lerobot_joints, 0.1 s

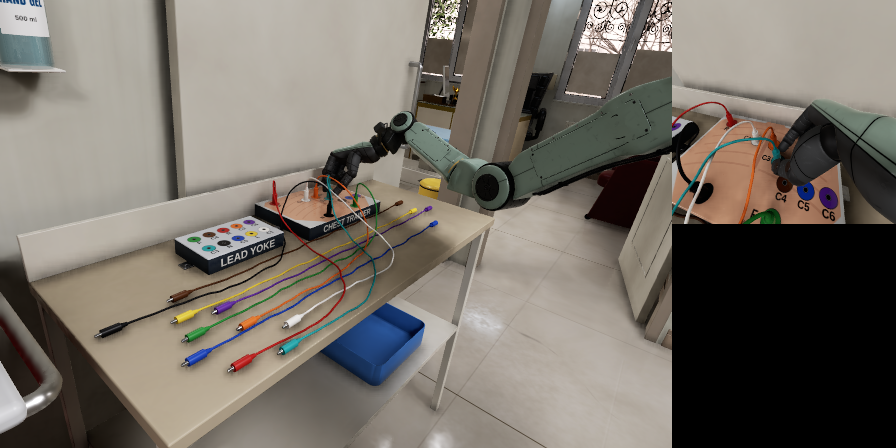R joints 1 43 63 40 -78 -7, 791 160 66, -18 53 -83, 95 31 -1, 6, tips 20 37 148, 21 72 150, 8 52 88, -13 49 78. Torso joints 548. Base. Camera -113 749 424, 76 -52 -40, -53 -84 9
{"j1.pos": 1.5, "j2.pos": 42.5, "j3.pos": 63.2, "j4.pos": 39.7, "j5.pos": -77.5, "j6.pos": -6.8, "grip.pos": 5, "thumb_x.pos": 19.6, "thumb_y.pos": 37.2, "thumb_z.pos": 148.2, "index_x.pos": 21.2, "index_y.pos": 72.5, "index_z.pos": 149.6, "middle_x.pos": 7.8, "middle_y.pos": 52.4, "middle_z.pos": 88.3, "ring_x.pos": -13.2, "ring_y.pos": 48.6, "ring_z.pos": 78.3, "t1.pos": 548.4, "forward.pos": 0.0, "left.pos": 0.0, "turn_left.pos": 0.0}

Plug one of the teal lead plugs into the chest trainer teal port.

{"j1.pos": 1.6, "j2.pos": 42.5, "j3.pos": 63.3, "j4.pos": 40.0, "j5.pos": -77.6, "j6.pos": -6.9, "grip.pos": 10, "thumb_x.pos": 19.5, "thumb_y.pos": 35.3, "thumb_z.pos": 148.6, "index_x.pos": 20.3, "index_y.pos": 77.7, "index_z.pos": 149.9, "middle_x.pos": 7.4, "middle_y.pos": 52.5, "middle_z.pos": 89.5, "ring_x.pos": -13.2, "ring_y.pos": 48.5, "ring_z.pos": 79.6, "t1.pos": 548.4, "forward.pos": 0.0, "left.pos": 0.0, "turn_left.pos": 0.0}
